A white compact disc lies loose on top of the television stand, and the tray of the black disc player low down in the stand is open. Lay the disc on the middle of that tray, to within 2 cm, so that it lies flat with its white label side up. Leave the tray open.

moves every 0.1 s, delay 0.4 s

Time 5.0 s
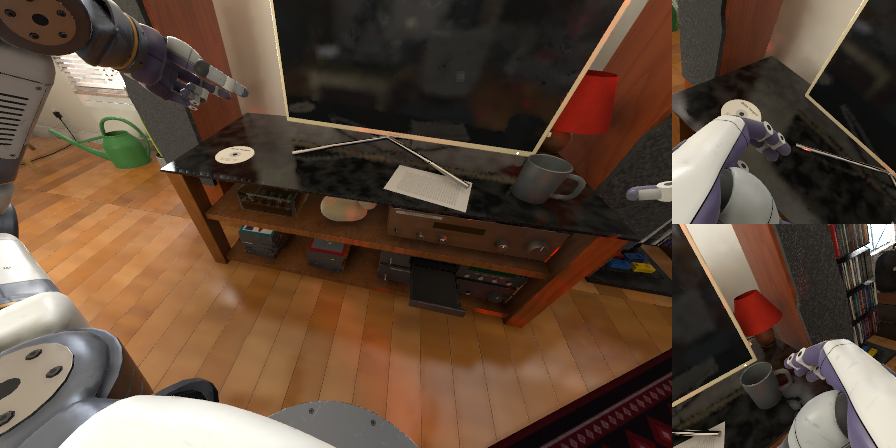C543 R601537312470551581590488541096t515488623i521606624m504606625r487607622l472604602e636573220 L453528362569560541562483423064t515494624i524416626m506413625r490460566l479461560e379552302 E524543

L468531535496487510500t500502500i500501500m500503500r500500501l500500501
L469532533500488508500t500493500i500503500m500503500r500499500l500500499
L470533532503488507500t500504500i500497500m500500501r500500501l500500501
L471534531506489506500
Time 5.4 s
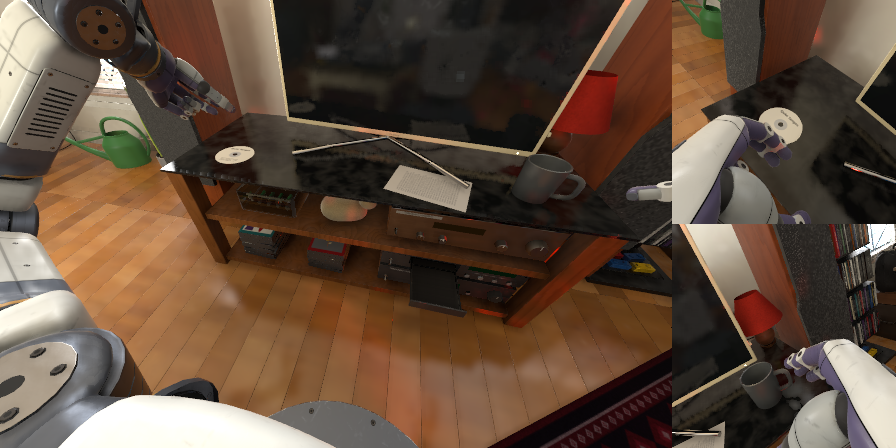C543 R601537312470551581590488541096t515488623i521606624m504606625r487607622l472604602e636573220 L440539377551575543576484438051t515485624i523420625m506418625r490460566l479460559e382554306 E524543

L472534529509490505500t500505500i500498500
L473534528512490504500
L473534527513491503500
L476532524513492502500
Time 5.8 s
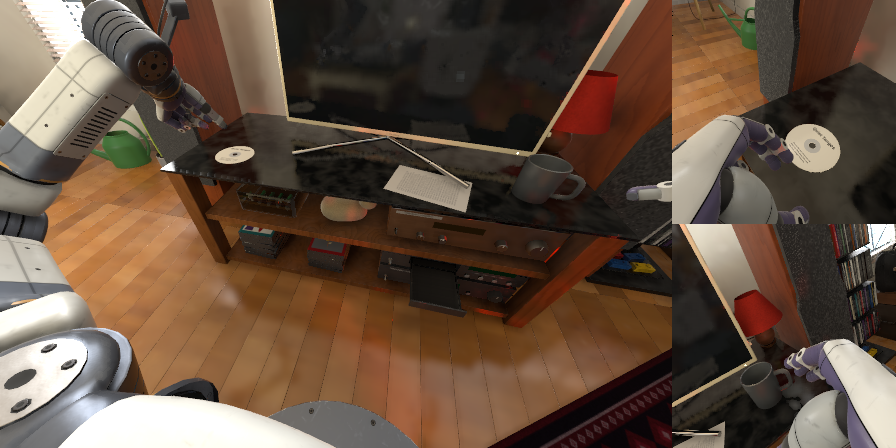C543 R601537312470551581590488541096t515488623i521606624m504606625r487607622l472604602e636573220 L428551388537579548586491449044t515481624i524423625m506421625r490460566l478461559e381556305 E524543

L480527520511493502500
L486520515508495502500
L490514511506497501500
L495507505
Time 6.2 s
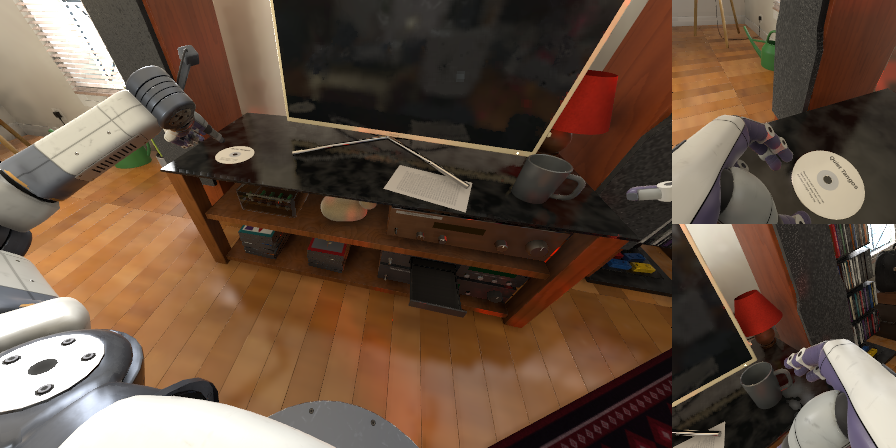C543 R601537312470551581590488541096t515488623i521606624m504606625r487607622l472604602e636573220 L417564400525574563592502461050t515486624i524421625m506421626r490460566l478461560e377556299 E524543

hold
L500500500
hold
hold
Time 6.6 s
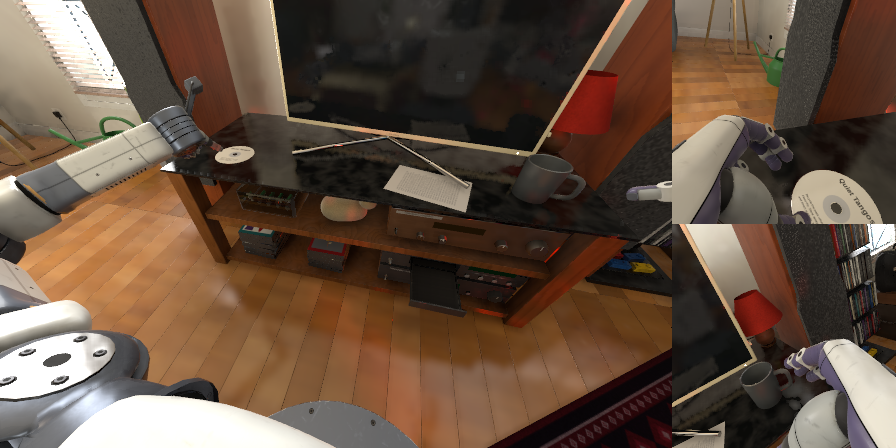C543 R601537312470551581590488541096t515488623i521606624m504606625r487607622l472604602e636573220 L410573407518566573594509468050t515486624i524421625m506421626r490460566l478461560e377556298 E524543

L503502506
L507504513499499501500
L511506521498499501500
L514507526497500501500e520516527
L515509529497500500500
L516510530497500501500
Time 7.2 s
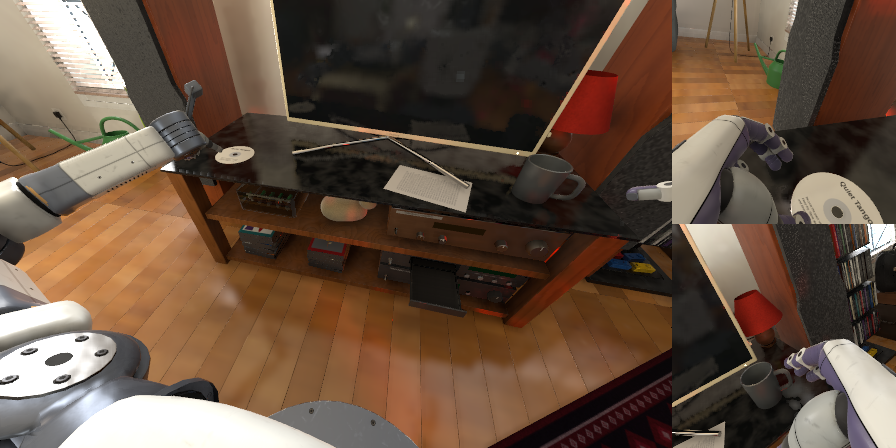C543 R601537312470551581590488541096t515488623i521606624m504606625r487607622l472604602e636573220 L410573409518566573594509468050t515486624i524421625m506421626r490460566l478461560e378558300 E524543

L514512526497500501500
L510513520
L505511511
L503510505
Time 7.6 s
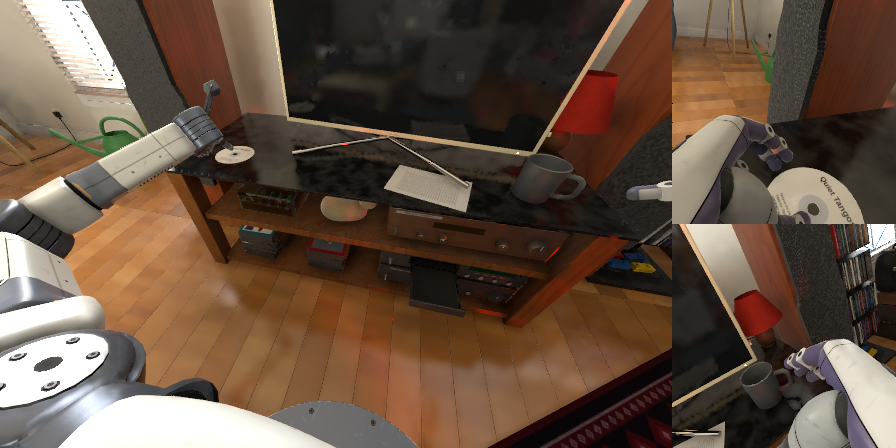C543 R601537312470551581590488541096t515488623i521606624m504606625r487607622l472604602e636573220 L415576419517569571595508469050t515486624i524421625m506421626r490460566l478461560e387565311 E524543

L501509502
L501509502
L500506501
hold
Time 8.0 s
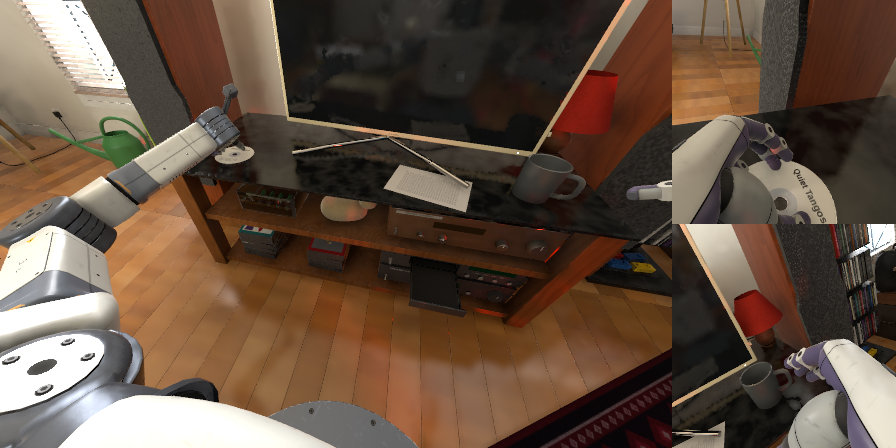C543 R601537312470551581590488541096t515488623i521606624m504606625r487607622l472604602e636573220 L419581426517571569594508468050t515486624i524421625m506421626r490460566l478461560e391567316 E524543

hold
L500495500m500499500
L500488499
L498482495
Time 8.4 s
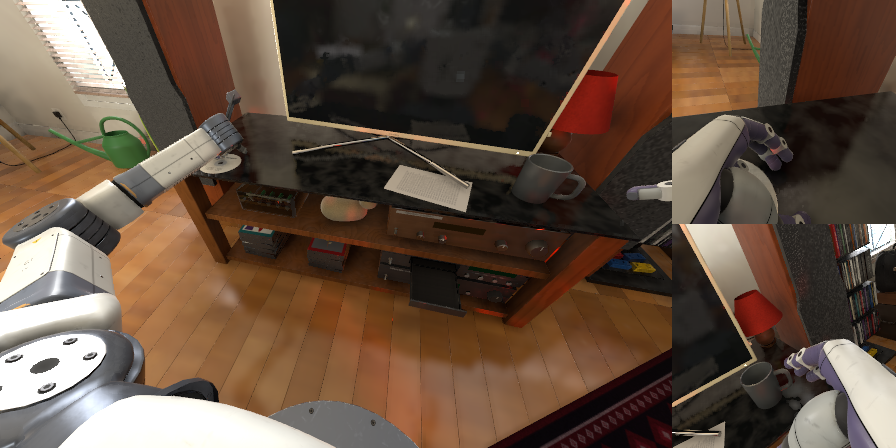C543 R601537312470551581590488541096t515488623i521606624m504606625r487607622l472604602e636573220 L419584426517570569594509468050t515486624i524421625m506421625r490460566l478461560e392568316 E524543

L495483488
L490491478
L486499469
L485505468
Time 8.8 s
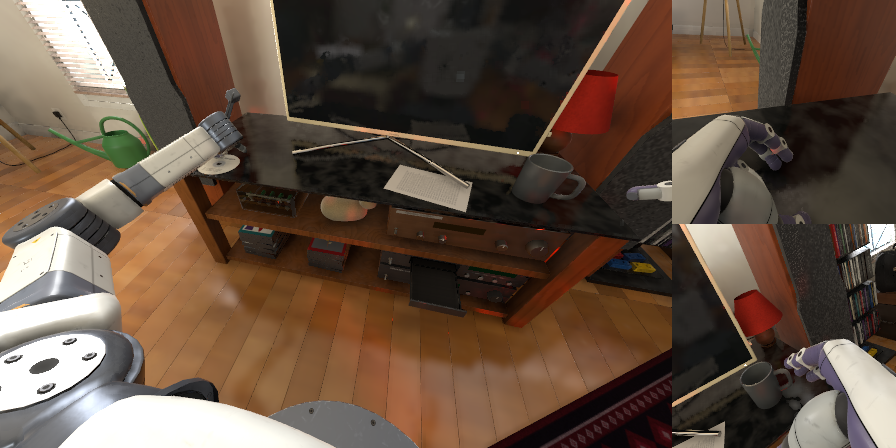C543 R601537312470551581590488541096t515488623i521606624m504606625r487607622l472604602e636573220 L419582426517570569594509468050t515486624i524421625m506420626r490460566l478461560e392568316 E524543

L488508473499500500500
L493511485
L497512494
L500511501
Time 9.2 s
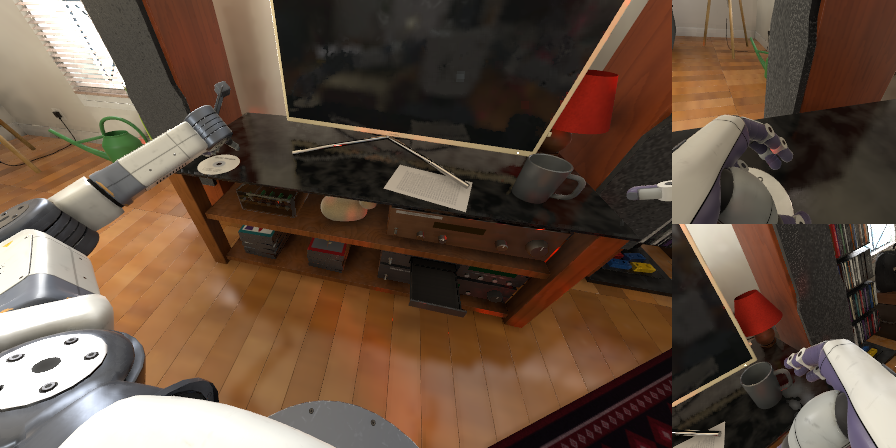C543 R601537312470551581590488541096t515488623i521606624m504606625r487607622l472604602e636573220 L416578419517570569594509468050t515486624i524421625m506420626r490460566l478461560e386565310 E524543

L500509502
L500506501
L500503500
Lm500501500
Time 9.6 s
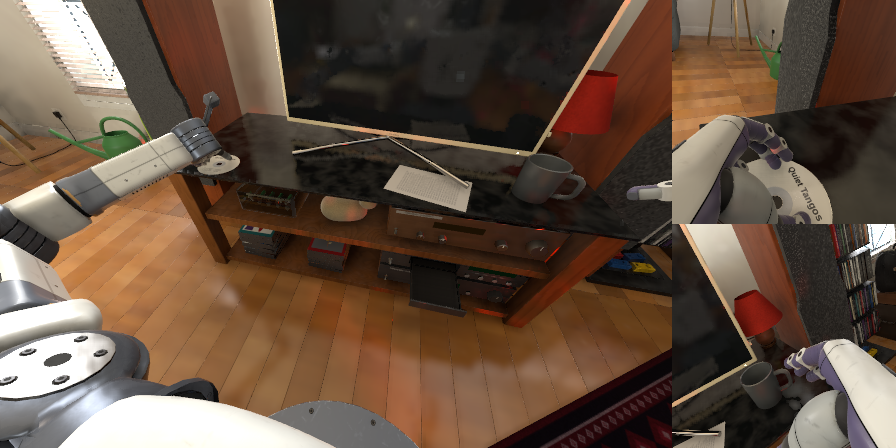C543 R601537312470551581590488541096t515488623i521606624m504606625r487607622l472604602e636573220 L413582411517571569595509468050t515486624i524421625m506420626r490460566l478461560e380561303 E524543

Lt499500500m499501500
hold
L499503496t498499500
L498503489
L496503482
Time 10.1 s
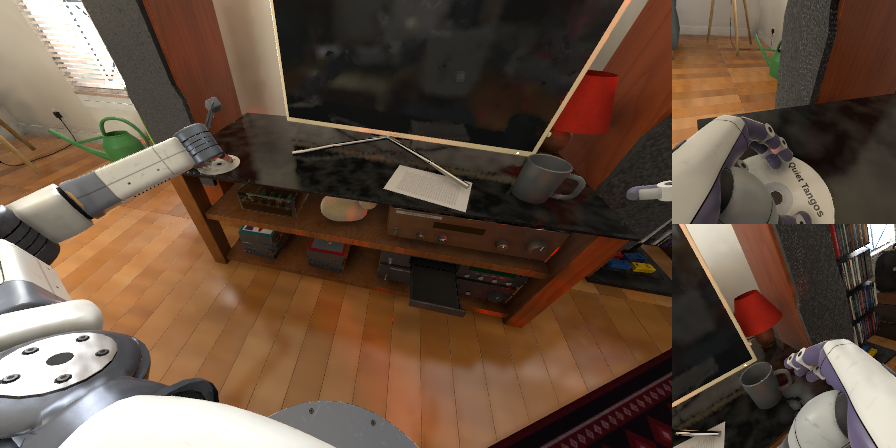C543 R601537312470551581590488541096t515488623i521606624m504606625r487607622l472604602e636573220 L413583412517571569594509468050t516486624i524421625m507420625r490460566l478461560e380562304 E524543

L495504479t498500501
L495503479
L496502483t497500500
L497497489
L498490495m499501500
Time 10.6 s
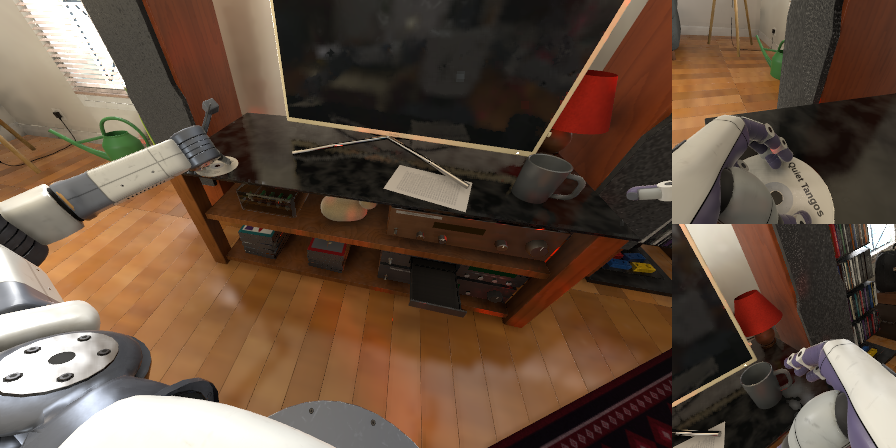C543 R601537312470551581590488541096t515488623i521606624m504606625r487607622l472604602e636573220 L412583408517570569594509468050t516486624i524421625m507420625r490460566l478461560e378560301 E524543

L500483497500500501500t497500500
L501481495502500503500t501500500
L502485490503501506500m501500500
L502492483505502511500
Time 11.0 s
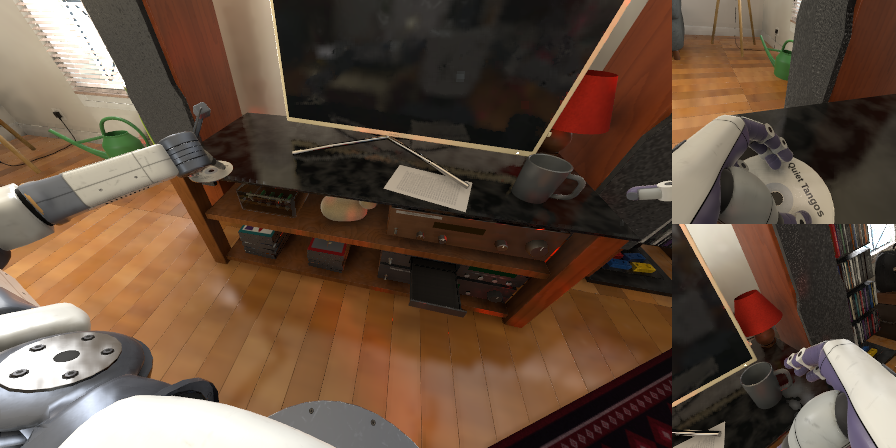C543 R601537312470551581590488541096t515488623i521606624m504606625r487607622l472604602e636573220 L410583402516571569595509469049t515485625i524421625m506421625r490460566l478461560e375555295 E524543

L503497478507502514500
L504500474508503517500
L505500472509503518500
L505500472509503518500
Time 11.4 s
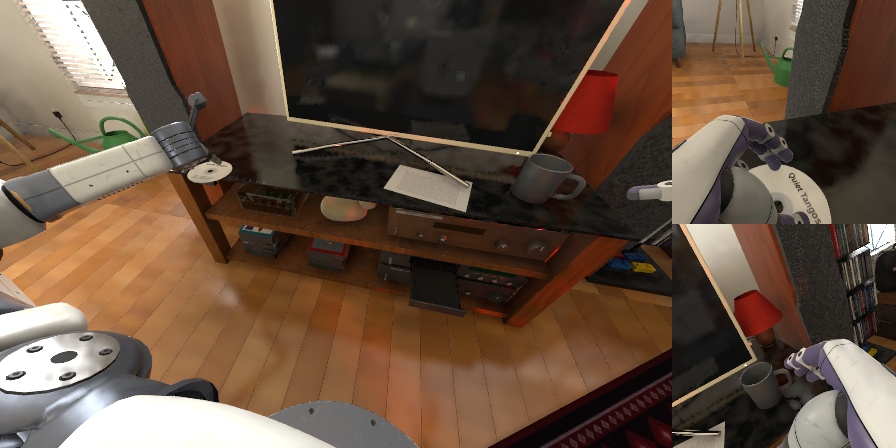C543 R601537312470551581590488541096t515488623i521606624m504606625r487607622l472604602e636573220 L410577399514570570594513468049t514485625i524421625m506421625r490460566l478461560e375553294 E524543

L505501474509503517500
L504503477508503517500
L503507483508503518500
L501512490509503518500
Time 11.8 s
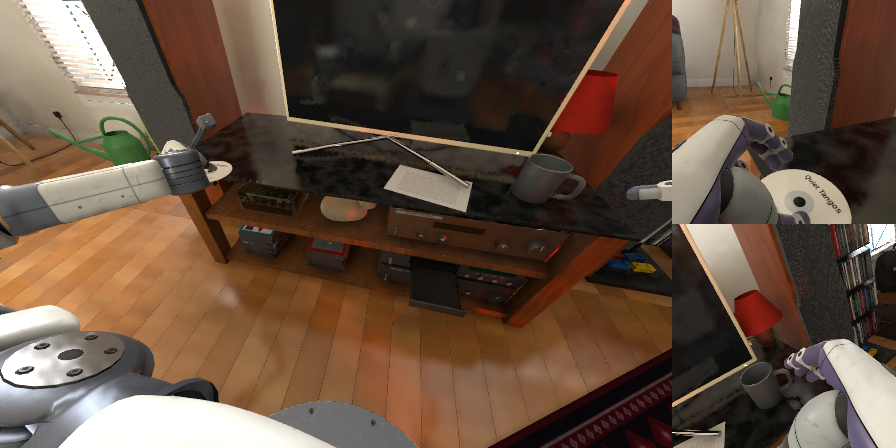C543 R601537312470551581590488541096t515488623i521606624m504606625r487607622l472604602e636573220 L412575388500563578586540468049t515485625i524421625m507421625r490460566l478461560e372547287 E524543

L501516496509503518500
L500517498509502517500
L500516498509502518500
L501517498509503518500
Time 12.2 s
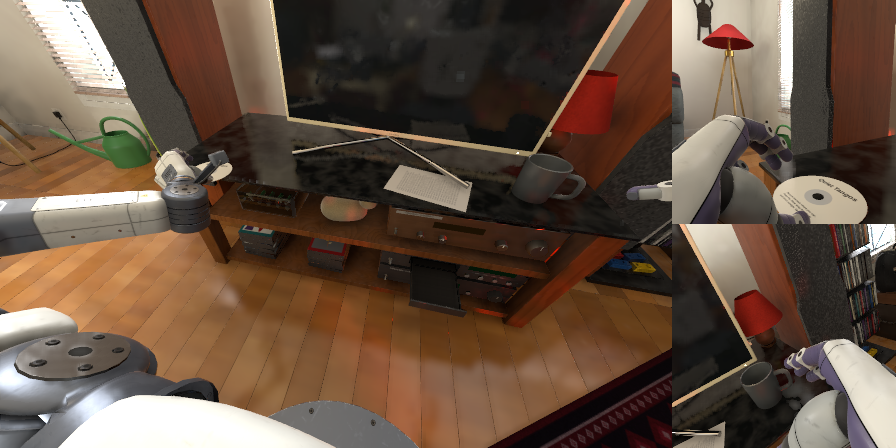C543 R601537312470551581590488541096t515488623i521606624m504606625r487607622l472604602e636573220 L412576381491554584574560470049t515485625i524421625m507421625r490460566l478461560e371545286 E524543

L498515500509503518500
L494512504509503518500
L490507508509503518500
L487505511509503517500
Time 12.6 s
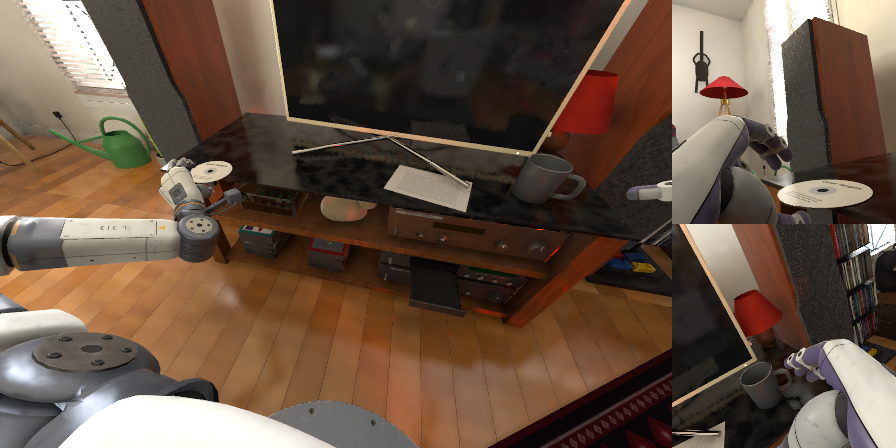C543 R601537312470551581590488541096t515488623i521606624m504606625r487607622l472604602e636573220 L412582380482540590556579476049t515485625i524421625m507421625r490460566l478461560e372549289 E524543

L485504512508503517500
L485504513508503517500
L487503511508502516500
L489503510507502513500
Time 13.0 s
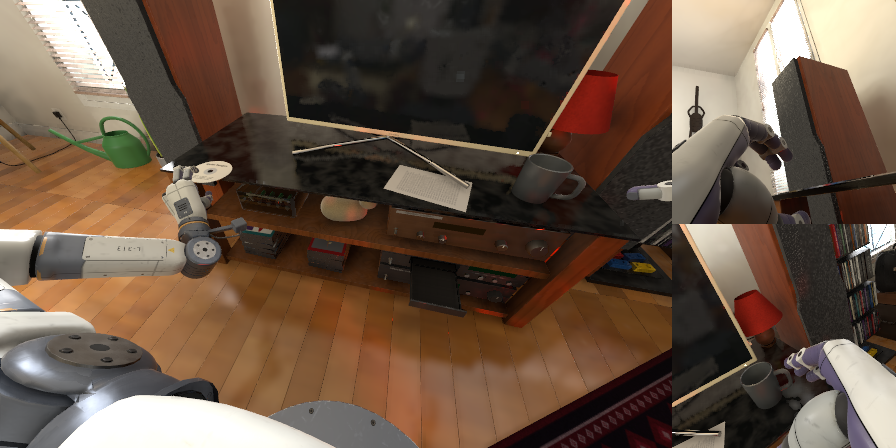C543 R601537312470551581590488541096t515488623i521606624m504606625r487607622l472604602e636573220 L410586381478523595534593485049t515485625i524421625m507421625r490460566l478461560e373553291 E524543

L491502507505502510500
L493501505503501507500
L496500503
hold
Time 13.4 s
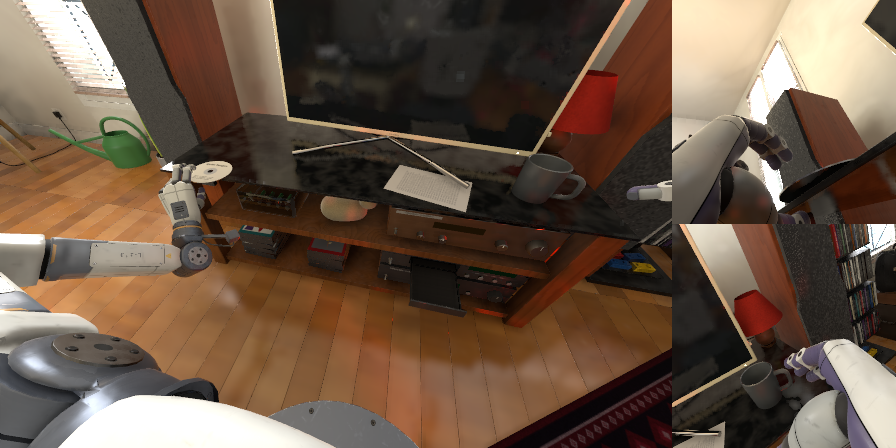C543 R601537312470551581590488541096t515488623i521606624m504606625r487607622l472604602e636573220 L405587386478507597511599495049t515485625i524421625m507421625r490460566l478461560e374556292 E524543

L500500500500500500500
hold
hold
hold
